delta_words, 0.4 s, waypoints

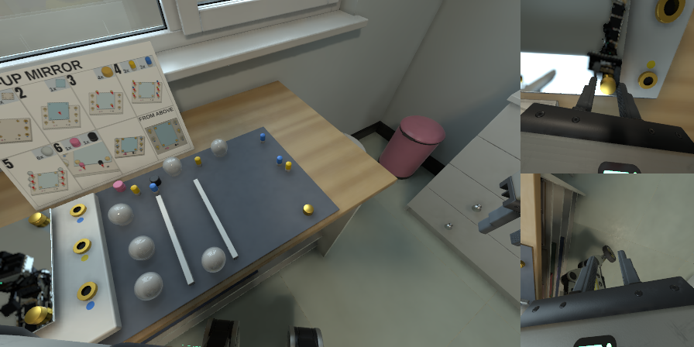R 404 354 154, 0 100 0, 89 0 -45, 36. L -628 444 145, 1 100 0, -93 1 -36, 34. Base. Head 5 52. Camera 509, 0 79 62, 100 0 0

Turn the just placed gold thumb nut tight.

R right 0 L near 1 ccw 54 B500500500
